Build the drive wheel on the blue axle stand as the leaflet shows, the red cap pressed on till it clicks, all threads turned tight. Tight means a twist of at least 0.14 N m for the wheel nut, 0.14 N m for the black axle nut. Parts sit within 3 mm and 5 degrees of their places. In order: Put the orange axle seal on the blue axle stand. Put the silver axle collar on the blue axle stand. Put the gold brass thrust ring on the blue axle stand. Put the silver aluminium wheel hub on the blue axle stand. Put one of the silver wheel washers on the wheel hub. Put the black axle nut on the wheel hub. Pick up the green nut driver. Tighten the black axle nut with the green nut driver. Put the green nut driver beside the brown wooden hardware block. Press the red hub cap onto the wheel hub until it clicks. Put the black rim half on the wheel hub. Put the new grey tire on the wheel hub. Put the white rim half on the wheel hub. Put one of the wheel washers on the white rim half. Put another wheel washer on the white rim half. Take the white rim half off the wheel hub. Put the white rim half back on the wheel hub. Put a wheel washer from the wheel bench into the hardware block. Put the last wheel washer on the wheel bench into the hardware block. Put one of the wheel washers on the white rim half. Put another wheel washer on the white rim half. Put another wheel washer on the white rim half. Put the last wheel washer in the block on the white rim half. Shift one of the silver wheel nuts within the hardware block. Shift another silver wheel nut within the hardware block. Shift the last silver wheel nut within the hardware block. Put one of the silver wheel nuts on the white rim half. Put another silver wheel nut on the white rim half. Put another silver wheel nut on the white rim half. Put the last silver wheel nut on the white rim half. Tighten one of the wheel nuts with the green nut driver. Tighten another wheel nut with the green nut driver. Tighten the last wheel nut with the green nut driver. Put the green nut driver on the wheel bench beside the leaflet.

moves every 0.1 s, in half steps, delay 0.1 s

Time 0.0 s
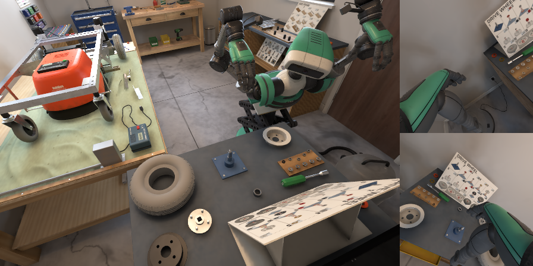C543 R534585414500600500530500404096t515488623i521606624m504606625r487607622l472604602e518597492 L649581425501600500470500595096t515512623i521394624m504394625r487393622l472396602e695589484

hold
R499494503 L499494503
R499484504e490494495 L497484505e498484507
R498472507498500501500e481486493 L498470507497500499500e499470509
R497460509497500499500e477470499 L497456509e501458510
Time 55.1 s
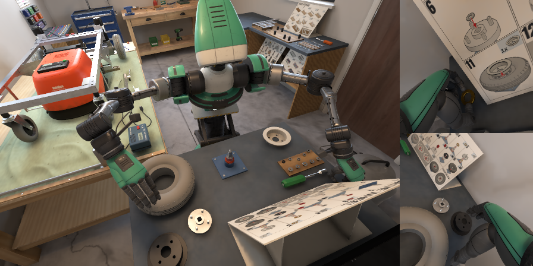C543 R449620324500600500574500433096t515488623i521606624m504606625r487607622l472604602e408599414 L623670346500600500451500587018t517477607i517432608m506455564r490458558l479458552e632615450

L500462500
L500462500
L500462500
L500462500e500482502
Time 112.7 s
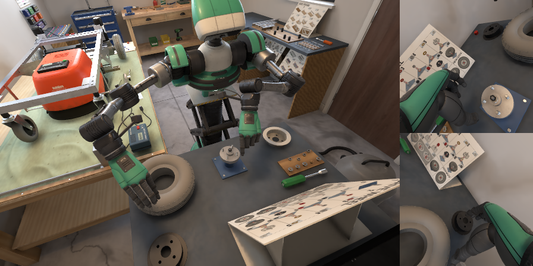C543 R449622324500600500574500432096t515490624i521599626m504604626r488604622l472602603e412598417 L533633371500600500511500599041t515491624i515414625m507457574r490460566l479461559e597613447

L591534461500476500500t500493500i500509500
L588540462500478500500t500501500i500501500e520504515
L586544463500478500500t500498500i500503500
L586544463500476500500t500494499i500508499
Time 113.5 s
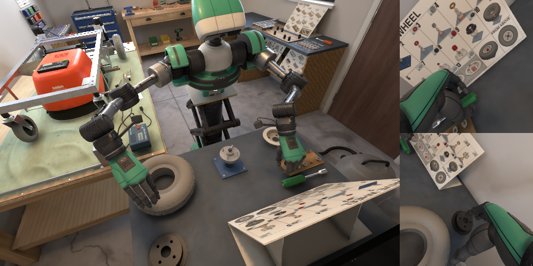C543 R449622324500600500574500432096t515490624i521599626m504604626r488604622l472602603e412598417 L568649353500600500478500598019t515477624i515430625m507457573r490460566l479461559e603616451

L543522481500488500500i500496500
L522508490
L508502497498498499500t500501500
hold
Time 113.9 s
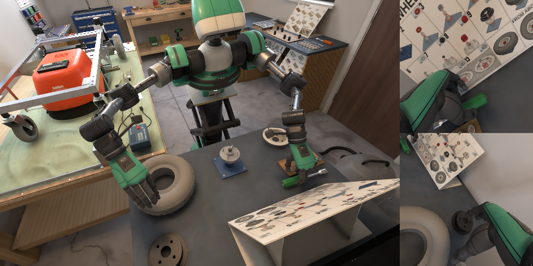C543 R449622324500600500574500432096t515490624i521599626m504604626r488604622l472602603e412598417 L576653350500600500471499596028t515483624i515423625m507457575r490460566l479461560e602616451

hold
L500516500500504500500
L502534501500506500500
L502544501500506500500
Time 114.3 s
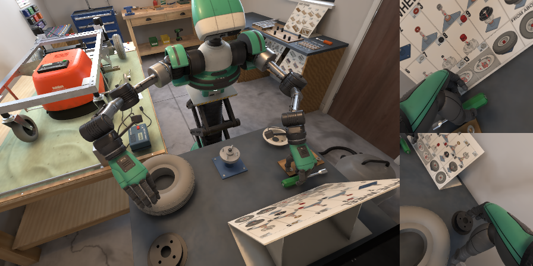C543 R449622324500600500574500432096t515490624i521599626m504604626r488604622l472602603e412598417 L576655350500600500473500596029t515484624i515423625m507457575r490460566l479461560e602617451

L502542501
L500534500
L500526500e501504503
hold
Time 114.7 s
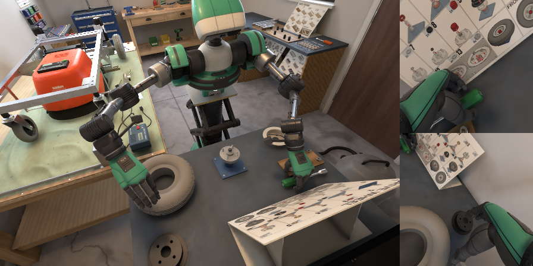C543 R449622324500600500574500432096t515490624i521599626m504604626r488604622l472602603e412598417 L576663350500600500475500597029t515484624i515423625m507457575r490460566l479461560e601620453

L502504501
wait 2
Lt500495500i500504500
hold
Lt500495500i500504500
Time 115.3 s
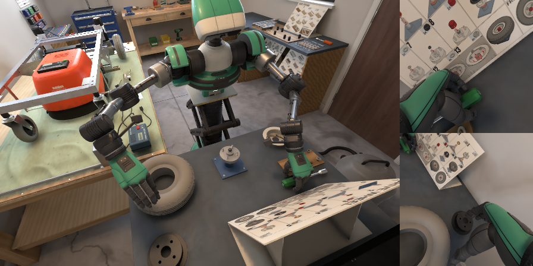C543 R449622324500600500574500432096t515490624i521599626m504604626r488604622l472602603e412598417 L576665350500600500475500597028t515483624i515424625m507457575r490460566l479461560e602620453

Lt500495500i500504500
Lt500496500i500504500
Lt500496500i500504500
Lt500495500i500504500
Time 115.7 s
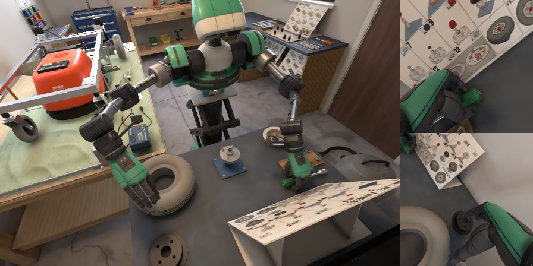C543 R449622324500600500574500432096t515490624i521599626m504604626r488604622l472602603e412598417 L576665350500600500475500597019t515477625i515429625m507457575r490460566l479461560e602620453

Lt500500499i500504500
Lt500501500i500504500
Lt500496499i500502499m500500499r500500499l500500499
Lm500500497r500500498l500500498
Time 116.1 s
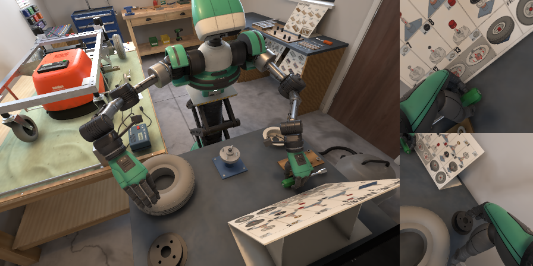C543 R449622324500600500574500432096t515490624i521599626m504604626r488604622l472602603e412598417 L576665350500600500475500597016t515476624i515433625m507457575r490460566l479461560e602620453

Lt500494499r500500497
Lm500500497l501499498
Lt500497500
hold
hold
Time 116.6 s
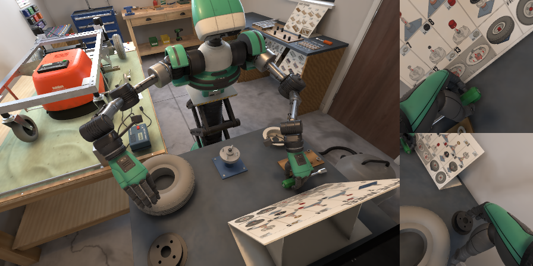C543 R449622324500600500574500432096t515490624i521599626m504604626r488604622l472602603e412598417 L576665350500600500474500597014t515473624i515431625m507457571r490460563l479460557e602620453

hold
hold
L500494500501500498500
L500488500501500494500
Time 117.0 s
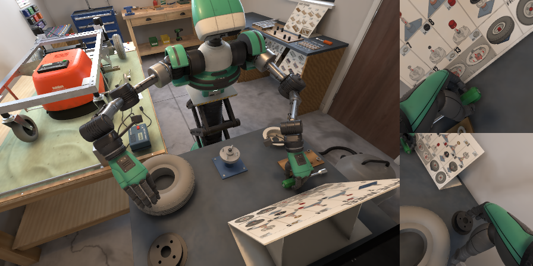C543 R449622324500600500574500432096t515490624i521599626m504604626r488604622l472602603e412598417 L576665350500600500475500597014t515473625i515431625m507457571r490460563l479460557e602620453

L500482500501500494500
L499478502502500494500
L502464501502500496500
L507452503502500494500
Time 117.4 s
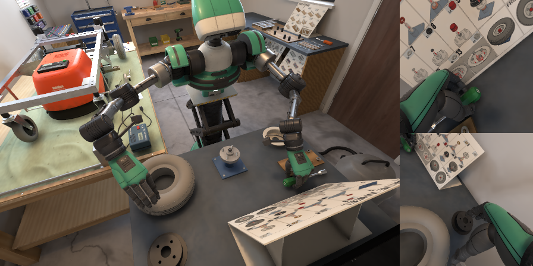C543 R449622324500600500574500432096t515490624i521599626m504604626r488604622l472602603e412598417 L577662350504600501474500597014t515473625i515431625m507457571r490460563l479460557e601619452

L515440506502500494500
L521430507502500494500
L531428509501502494500
L538428512
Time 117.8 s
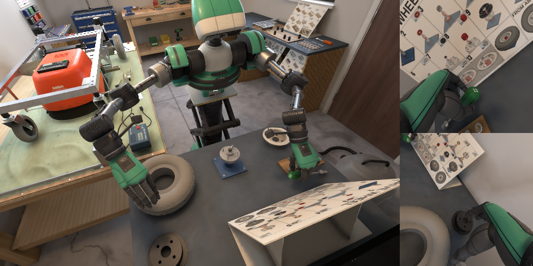C543 R449622324500600500574500432096t515490624i521599626m504604626r488604622l472602603e412598417 L580650350507600502474500597014t515473625i515431625m507457571r490460563l479460557e603614451

L546434515502500496500
L551438518502500494500
L557446518502500494500e526470516
L563454521502500494500e527472518
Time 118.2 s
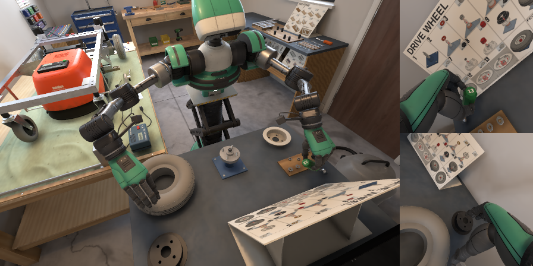C543 R449622324500600500574500432096t515490624i521599626m504604626r488604622l472602603e412598417 L589637353511599502475500597014t515473625i515431625m507457571r490460563l479460557e607609452

L563462521502500494500e526480520
L559472519502500494500e523486518
L554480517502500494500
L546484513
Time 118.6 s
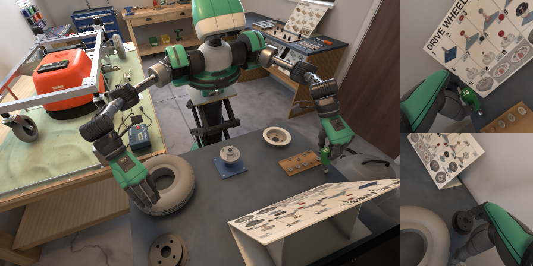C543 R449622325500600500574500432096t515490624i521599626m504604626r488604622l472602603e412598417 L602629356515599504475500597014t515473625i515431625m507457571r490460563l479460557e613604456

L527482509502500496500
L509478504
L498474499
L498476499499500502500
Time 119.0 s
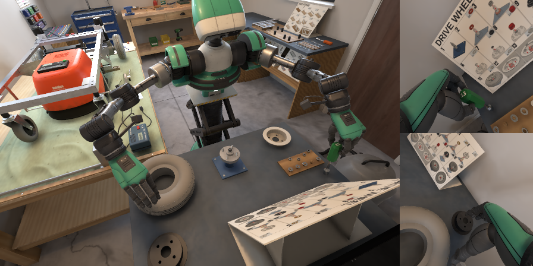C543 R449622324500600500574500432096t515490624i521599626m504604626r488604622l472602603e412598417 L609625358517598505475500597014t515473625i515431625m507457571r490460563l479460557e615602458

L502478501497500507500
L503478503494500515500
L503478503493500517500
L504480502495500517500
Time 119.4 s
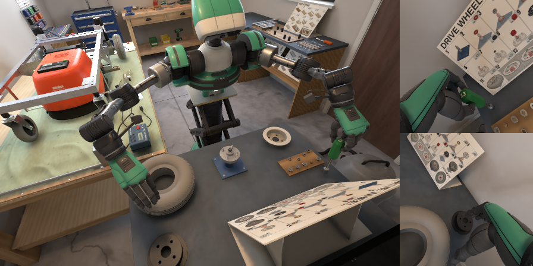C543 R449622324500600500574500432096t515490624i521599626m504604626r488604622l472602603e412598417 L608621358512599503475500597014t515473625i515431625m507457571r490460563l479460557e615601458

L502484501496500515500
L502488501497500512500
hold
L500498500499500502500
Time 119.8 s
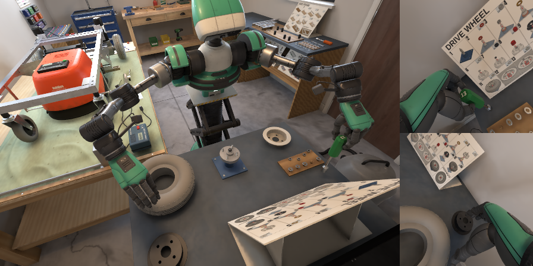C543 R449622324500600500574500432096t515490624i521599626m504604626r488604622l472602603e412598417 L608617358501600500475500597014t515473625i515431625m507457571r490460563l479460557e616601459

L499498502
L499498502
Lt499496499i501505500
Lt499491498i501509499m500500499r500499498l500500499
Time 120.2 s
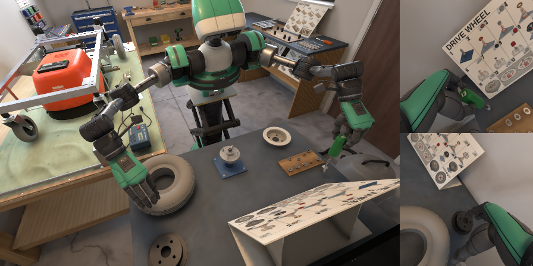C543 R449622324500600500574500432096t515490624i521599626m504604626r488604622l472602603e412598417 L608617358500600500475500597014t515473625i515431625m507457571r490460563l479460557e616601459

L496498500t500486496i502514497m500500497r500500497l500500498
L479492504t501486496i502514496l500500498
L457484508499500502500t502485496i502515496m500500497r500500497l500500498
L432476512499502502500m500500497l500499498
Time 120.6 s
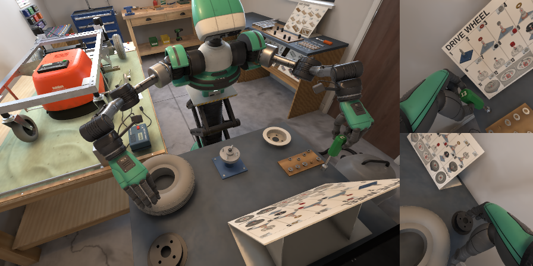C543 R449622324500600500574500432096t515490624i521599626m504604626r488604622l472602603e412598417 L607617358500600500475500597012t514472624i516433625m507457568r490460561l479460555e616601459

L413472515499502502500m500500497r500499497l500499498
L401468516499502502500m500500497l500499498e487490486
L401468516499502502500e484486482
L401468516499502502500m500499499r499499499l500499498e479486478
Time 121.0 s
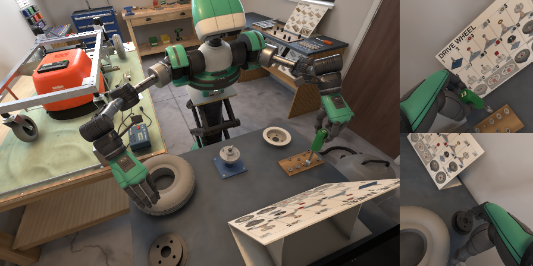C543 R449622324500600500574500432096t515490624i521599626m504604626r488604622l472602603e412598417 L591612361499600499476501597012t514472624i515433625m507457564r491459558l478459553e614601457

L401468516498502504500e476488474
L401468516498502504500
L401468516498502504500t503485496m500499499r500499499
L401466518499504502500
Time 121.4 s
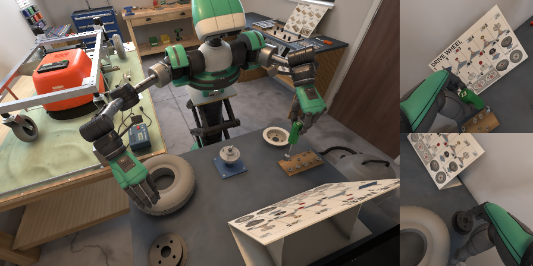C543 R449622324500600500574500432096t515490624i521599626m504604626r488604622l472602603e412598417 L570606366497600498477502597013t514472624i515433625m507456563r490458557l478458551e609598452

L401468518501504503500
L401468516
L401470516498502504500e455472472
L401468516e459454478
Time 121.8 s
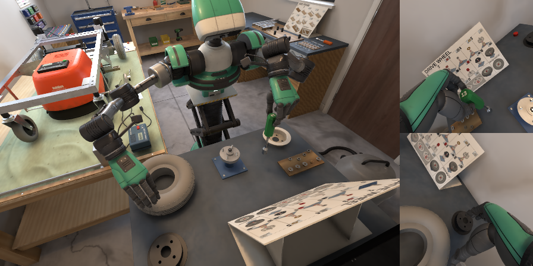C543 R449622324500600500574500432096t515490624i521599626m504604626r488604622l472602603e412598417 L550599370496600497479502598013t515472624i515433625m507455562r490457556l478458551e600595446

L403468517498502504500e468434488
L412472517e468430493
L426480514499502502500e468450493
L453500508499502502500e479482493
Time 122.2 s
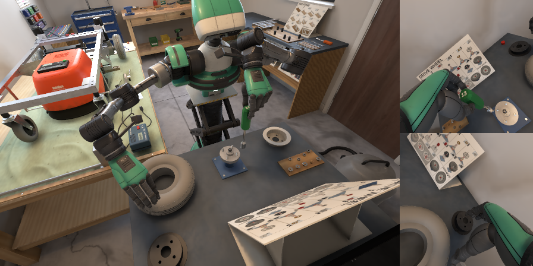C543 R449622324500600500574500432096t515490624i521599626m504604626r488604622l472602603e412598417 L530593374494600496480503598013t515472624i515433625m507455562r490457556l478458551e592583443

L476516505
L493514501
hold
hold
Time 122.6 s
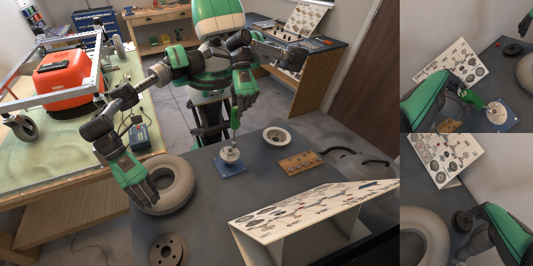C543 R449622324500600500574500432096t515490624i521599626m504604626r488604622l472602603e412598417 L523595375493600496481503598013t515472624i515433625m507455562r490457556l478458551e589581442

L499498502
hold
hold
L495502502
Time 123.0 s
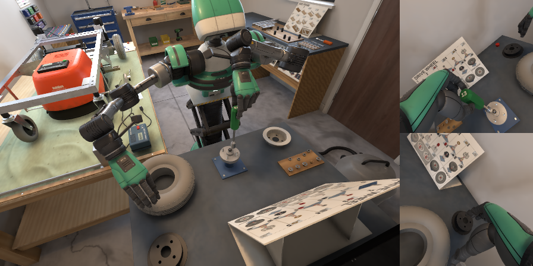C543 R449622324500600500574500432096t515490624i521599626m504604626r488604622l472602603e412598417 L523595375493600496481503598013t515472624i515433625m507455562r490457556l478458551e590581442

L488508503500498500500
L483512504
L486512503500498500500
L493512501
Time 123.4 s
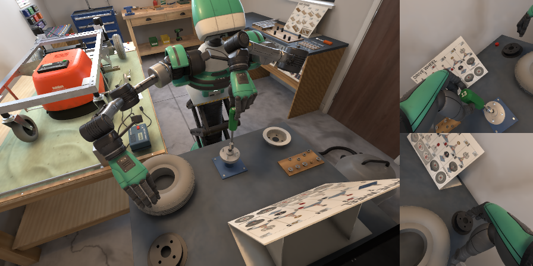C543 R449622324500600500574500432096t515490624i521599626m504604626r488604622l472602603e412598417 L521597376493600496480503598013t515472624i515433625m507455562r490457556l478458551e588582441

L497514501
hold
hold
hold
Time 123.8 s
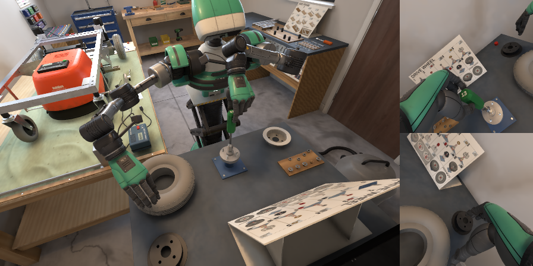C543 R449622324500600500574500432096t515490624i521599626m504604626r488604622l472602603e412598417 L520599376493600496480503598013t515472624i515433625m507455562r490457556l478458551e588583441

L501502503500484500500e497480503
L501506503500470500500e488470502
L499504502500476500500
L499506502500492500500
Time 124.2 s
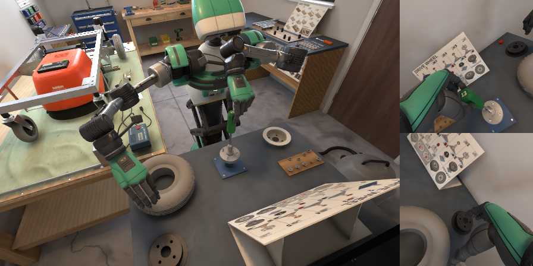C543 R449621324500600500574500432096t515490624i521599626m504604626r488604622l472602603e412597417 L521600376493600495469503595013t515472624i515433625m507455562r490457556l478458551e587580441

L503508499500506500500
L503508499500516500500
L500508500500520500500
L500508500501520498500
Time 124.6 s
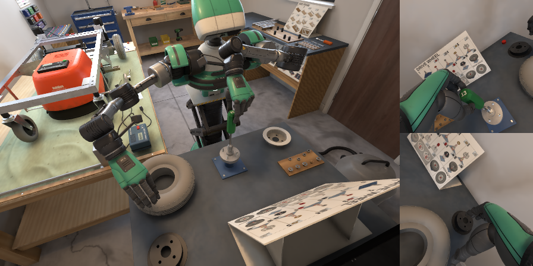C543 R449622325500600500574500432096t515490624i521599626m504604626r488604622l472602603e412598417 L521600376493600494470503595013t516472624i515433625m507455562r490457556l478458551e588580442

L501508498503520499500
L501508498502520501500
L501508498500520500500
L500508500500520500500
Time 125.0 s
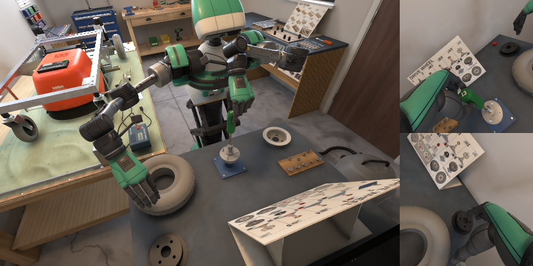C543 R449622325500600500574500432096t515490624i521599626m504604626r488604622l472602603e412598417 L520600376493600496484503599013t516472624i515433625m507455562r490457556l478458551e590581442

L500510500500520500500e517504507
L500512500502516501500e515506506
L501512498503510499500
hold
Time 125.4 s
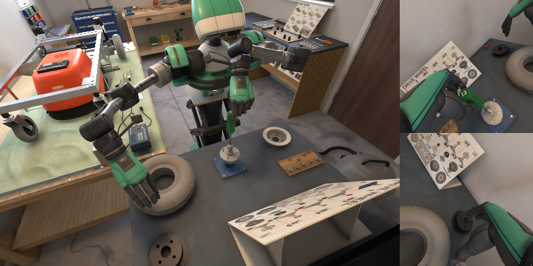C543 R449622325500600500574500432096t515490624i521599626m504604626r488604622l472602603e412598417 L520600376492600496496503600013t516472624i515433625m507455562r490457556l478458551e593582443

hold
Lt500486496
L502510501
L502506501
L502500501
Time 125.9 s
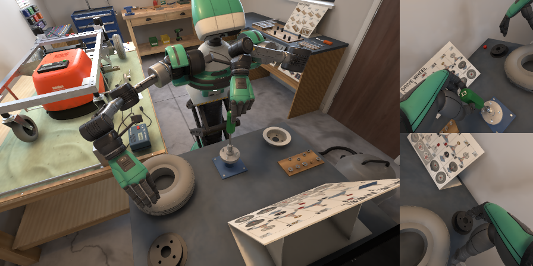C543 R449621325500600500574500432096t515490624i521599626m504604626r488604622l472602603e412598417 L520600376492600497498503600013t516472624i515433625m507455562r490457556l478458551e593582443

L501496498
L503494499500498500500
L502494501500488500500
L501496503500478500500
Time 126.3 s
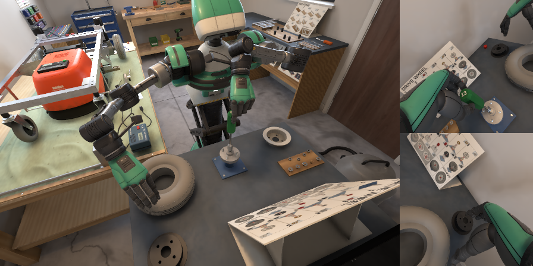C543 R449622324500600500574500432096t515490624i521599626m504604626r488604622l472602603e412598417 L521600376492600497496502600013t515472624i515433625m507455562r490457556l478458551e592582443

L499498502500470500500
L501500503500466500500
L502500501500468500500
L502500501500474500500
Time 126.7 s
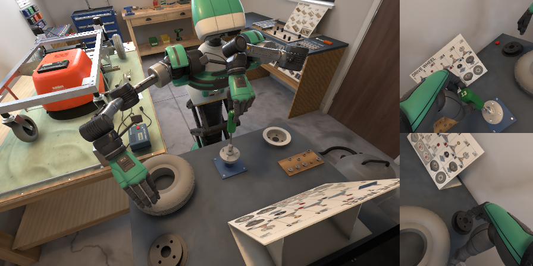C543 R449622324500600500574500432096t515490624i521599626m504604626r488604622l472602603e412598417 L521600376493600496475502597013t515472624i515433625m507455562r490457556l478458551e589580442

L500500500500484500500
L499504502
L499506502
L502506501
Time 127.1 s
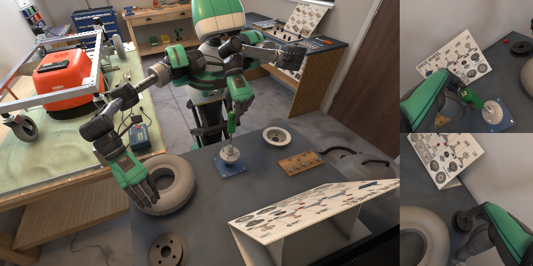C543 R449622324500600500574500432096t515490624i521599626m504604626r488604622l472602603e412598417 L521600376493600495466503594013t515472624i515433625m507455562r490457556l478458551e587579441

L500506500501508498500
L500506500501516498500
L500506500500520500500
L500506500500520500500
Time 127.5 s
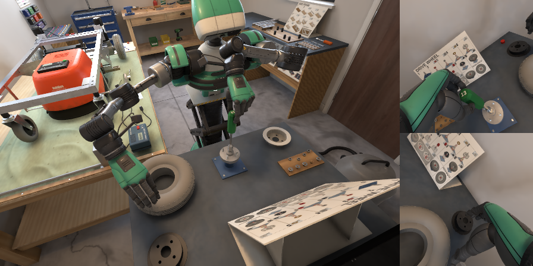C543 R449622325500600500574500432096t515490624i521599626m504604626r488604622l472602603e412598417 L521600376494600495472503596013t515472624i515433625m507455562r490457556l478458551e588580442

L500506500500520500500
L500506500500520500500
L500506500500520500500
L500508500502520501500e517506507
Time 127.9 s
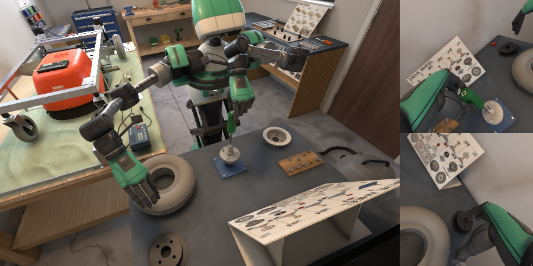C543 R449622325500600500574500432096t515490624i521599626m504604626r488604622l472602603e412598417 L521600376493600496486503599013t515472624i515433625m507455562r490457556l478458551e591581442

L500510500502518501500
L500510500500516500500
hold
hold
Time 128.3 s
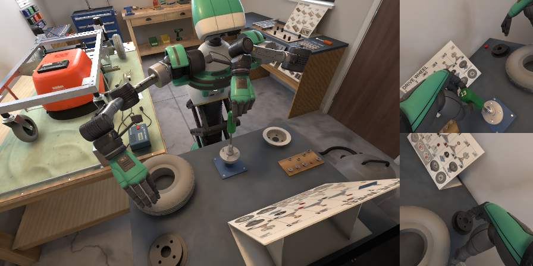C543 R449621325500600500574500432096t515490624i521599626m504604626r488604622l472602603e412598417 L521600376492600496497504600013t515472624i515433625m507455562r490457556l478458551e593582443

L500510500503502499500
hold
hold
L501504498
L501498498
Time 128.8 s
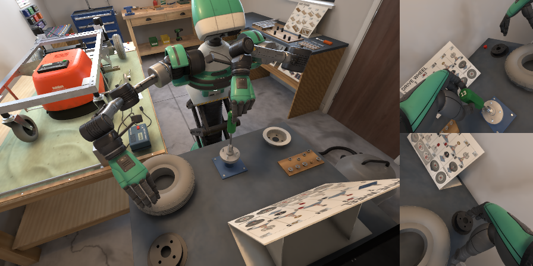C543 R449621325500600500574500432096t515490624i521599626m504604626r488604622l472602603e412598417 L521600376492600497498503600013t515472624i515433625m507455562r490457556l478458551e593582443

L499496497
L498494499500498500500
L500494500500488500500
L499496502500478500500
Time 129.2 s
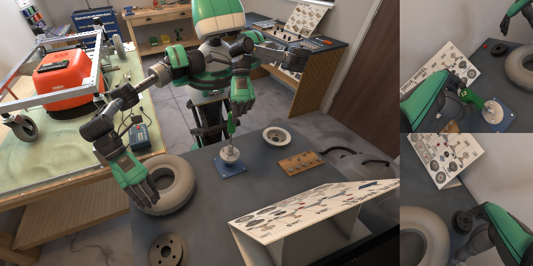C543 R449622324500600500574500432096t515490624i521599626m504604626r488604622l472602603e412598417 L521600376493600498498502600013t515472624i515433625m507455562r490457556l478458551e593582443

L499498502500470500500
L500500500500466500500
L501498498500468500500t500486497
L500500500500474500500
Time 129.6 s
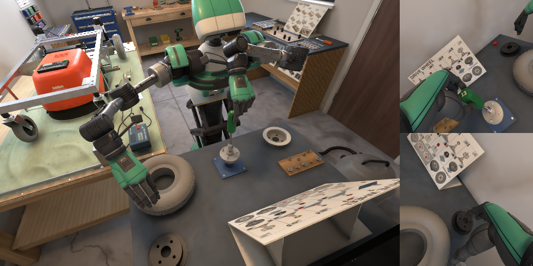C543 R449622324500600500574500432096t515490624i521599626m504604626r488604622l472602603e412598417 L521600376493600496478502598013t515472624i515433625m507455562r490457556l478458551e589580442

L499502502500484500500
L499504502
L502504501
L502506501
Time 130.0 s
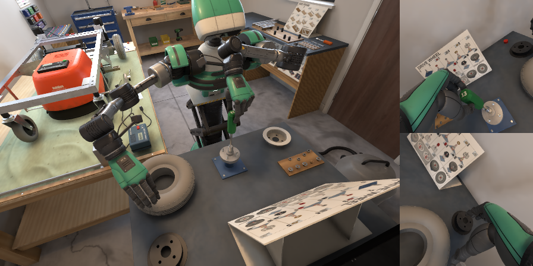C543 R449622324500600500574500432096t515490624i521599626m504604626r488604622l472602603e412598417 L521600376493600495466503594013t514472625i515433625m507455562r490457556l478458551e586579441

L500508500500508500500
L500508500500516500500
L500508500500520500500
L500508500500520500500
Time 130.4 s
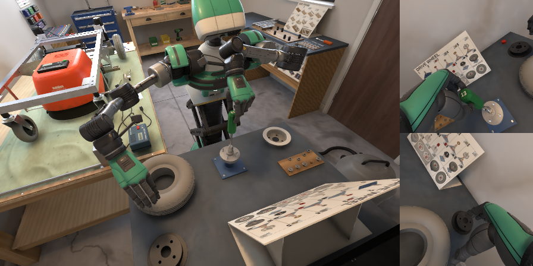C543 R449621325500600500574500432096t515490624i521599626m504604626r488604622l472602603e412598417 L521600376493600495471503596013t514472625i515433625m507455562r490457556l478458551e588580442

L498508499501520498500e517504507
L498508499501520498500
L498508499500520500500
L500508500502520501500
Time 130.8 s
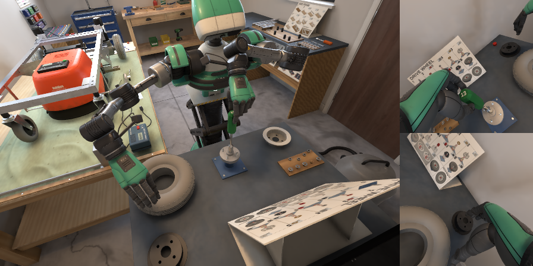C543 R449622325500600500574500432096t515490624i521599626m504604626r488604622l472602603e412598417 L521600376493600496484503599013t514472624i515433625m507455562r490457556l478458551e590580443

L500510500502518501500t503486496
L500512500500516500500
L498512499500510500500
hold
